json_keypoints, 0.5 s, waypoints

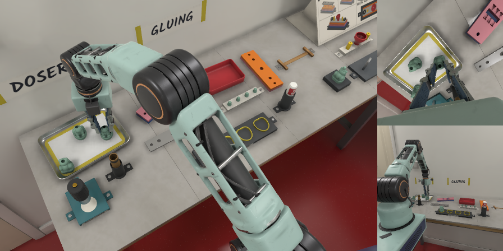R 619 136 62, 0 1 -100, -37 -93 -1, 26. Base. Camera 37 204 906, 45 -29 -84, -52 -85 1
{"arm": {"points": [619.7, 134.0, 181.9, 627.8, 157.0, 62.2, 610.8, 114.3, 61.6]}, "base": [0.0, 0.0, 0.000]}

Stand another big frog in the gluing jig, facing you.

{"arm": {"points": [581.6, 82.9, 241.3, 586.9, 101.8, 121.5, 576.1, 67.1, 121.1]}}
